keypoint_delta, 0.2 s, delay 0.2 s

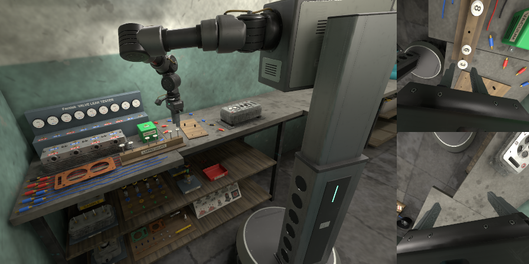R 574 238 1226, 0 100 0, -97 0 25, 110. L -139 411 926, 0 100 0, -48 0 88, 36. Base. Camera 1341, -3 45 89, 100 6 0

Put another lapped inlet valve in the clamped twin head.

R500500500 L501524500500501500500501500 B500500500
